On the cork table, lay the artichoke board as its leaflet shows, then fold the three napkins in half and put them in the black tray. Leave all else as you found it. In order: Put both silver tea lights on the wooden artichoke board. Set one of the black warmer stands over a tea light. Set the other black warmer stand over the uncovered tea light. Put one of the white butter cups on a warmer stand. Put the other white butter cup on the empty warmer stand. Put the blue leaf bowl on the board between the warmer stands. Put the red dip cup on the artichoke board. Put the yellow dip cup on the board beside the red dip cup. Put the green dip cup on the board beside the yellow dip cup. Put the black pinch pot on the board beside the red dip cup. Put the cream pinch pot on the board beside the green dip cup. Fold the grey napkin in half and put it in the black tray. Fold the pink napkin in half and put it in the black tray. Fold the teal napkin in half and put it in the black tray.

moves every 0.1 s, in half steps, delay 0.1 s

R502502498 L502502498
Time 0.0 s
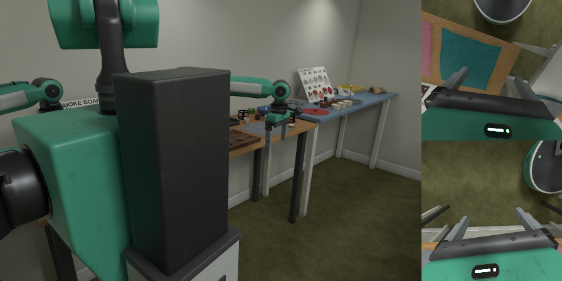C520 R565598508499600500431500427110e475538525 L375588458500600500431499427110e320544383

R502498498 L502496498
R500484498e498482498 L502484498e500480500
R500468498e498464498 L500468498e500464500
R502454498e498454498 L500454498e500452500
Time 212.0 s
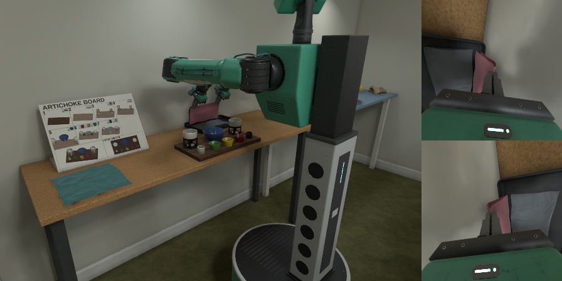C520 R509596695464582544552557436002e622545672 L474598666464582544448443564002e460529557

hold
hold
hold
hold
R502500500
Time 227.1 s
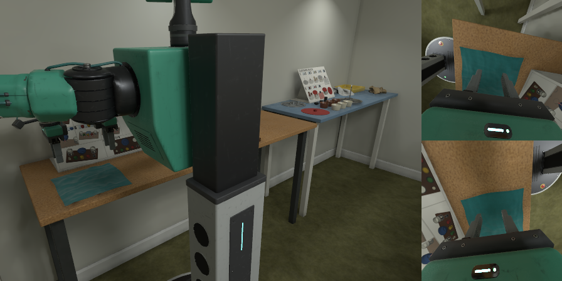C520 R398599500500600501563500422046e468551562 L364599471500600500437500578046e332525385

R504580501 L501580504e495520523
R504576501 L503578504
R504566501 L503566504
R504554499 L502556502
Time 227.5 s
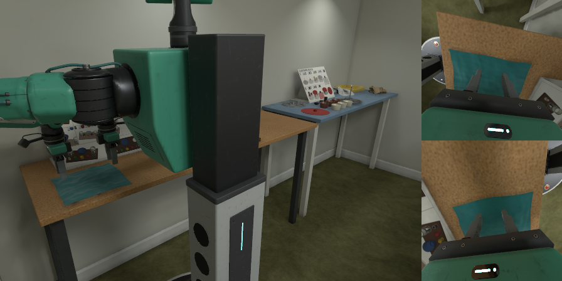C520 R399614501500600500563500422046e470559561 L364616472500600500437500578046e331530389

R504542499 L502542500500498502500
R504530499498498500500e504506497 L502530500
R502516502 L502516500500500500500
L502506502
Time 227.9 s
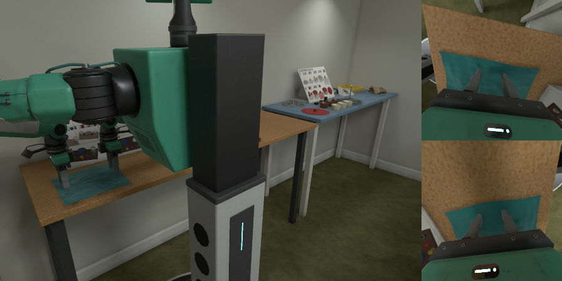C520 R399622501501600500563499423046e471563560 L364624472500600500437500577046e331534392

hold
hold
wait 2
R504510497 L502510500
R504518497 L502518500
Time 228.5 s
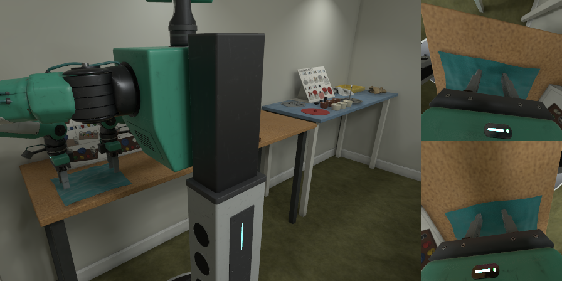C520 R399622501500600500563499423046e471563560 L364624472500600500437500578046e331534392

R502522498 L504522499
R502520500 L502518500
R504516499 L502514500
R504510499 L502510500
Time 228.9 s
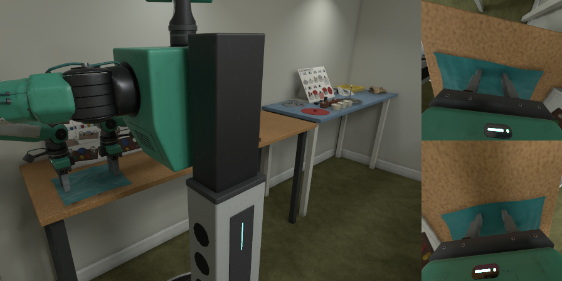C520 R399626501500600500563499423046e471565559 L364628472500600500437500578046e331535393

R502506500
hold
hold
R502502500500500500494 L504506499500500500495
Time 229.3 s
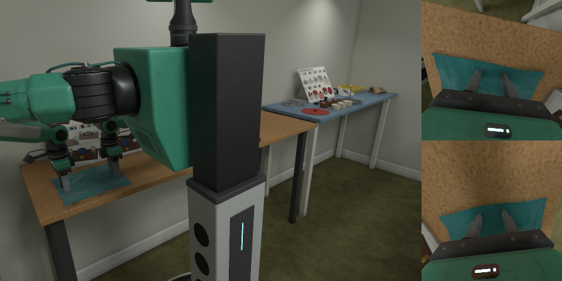C520 R399627501500600500563500423046e472566559 L364628472500600500437500578046e331536394

R502504500
hold
L502506500
R502504500500500500494 L502506500500500500493
hold
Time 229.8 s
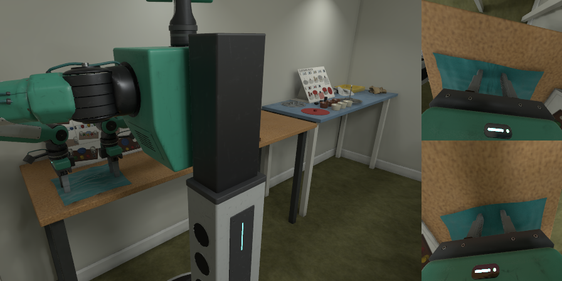C520 R399627501500600500563500423040e471566559 L364628472500600500437500578041e331536394

hold
hold
R502504500500500500494 L502506500500500500493
hold
